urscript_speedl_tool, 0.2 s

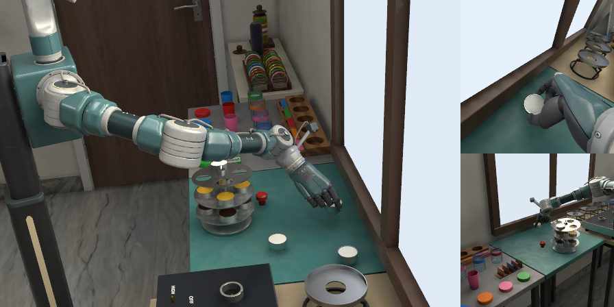R 196 877 1384, 43 88 19, 41 -1 -91, 28, tips 14 17 125, 15 75 125, 7 43 66, -9 40 59, -21 39 53. Base. Camera 1745, -4 46 89, 100 9 0

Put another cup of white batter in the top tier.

speedl(in_tool([-0.075, -0.070, -0.231, 0.46, 0.01, -0.87]), a=5)
rq_move(221)
set_thumb([0.000, 0.000, 0.000])
set_index([0.000, 0.000, 0.000])
set_middle([0.000, 0.000, -0.005])
set_ring([-0.005, 0.004, -0.007])
set_little([0.000, 0.000, 0.000])
set_base([0.000, 0.000, 0.00])
